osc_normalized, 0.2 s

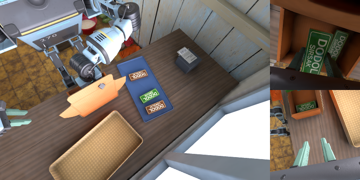R 543 -266 237, -1 37 -93, 100 1 0, 30. L 505 12 105, -1 1 -100, 6 -100 -1, 47. Base. Camera 852 -18 764, -29 28 -91, 58 81 7

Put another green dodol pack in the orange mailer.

[0.000, 0.000, 0.000, 0.000, 0.000, 0.000, 0.45, 0.010, -0.083, -0.011, -0.002, 0.004, -0.061, 0.18, 0.000, 0.000, 0.000]
